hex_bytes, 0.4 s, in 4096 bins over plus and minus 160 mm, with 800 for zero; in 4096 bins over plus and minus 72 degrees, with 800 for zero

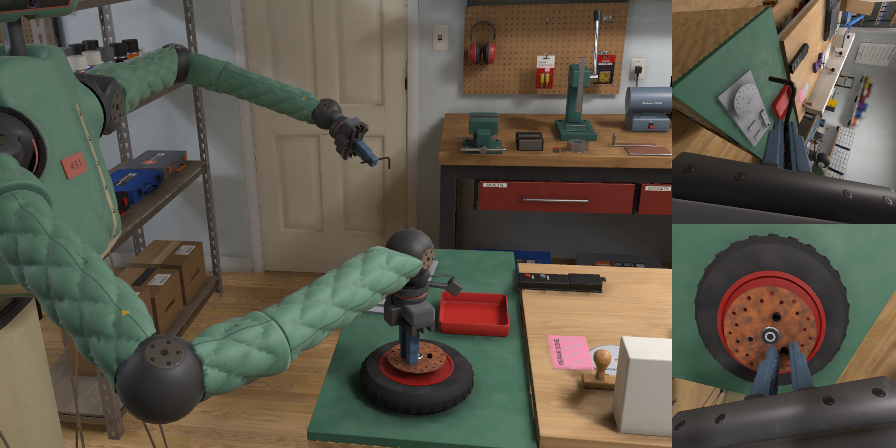R 110 727 1163, 0 100 0, 37 0 -93, 15. L 78 557 1872, 58 48 -66, 25 -87 -42, 4. Base. Camera 809, -1 37 93, 100 4 0

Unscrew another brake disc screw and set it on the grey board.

7FC804803808801D5BDDE800800800800800800FFF800800800
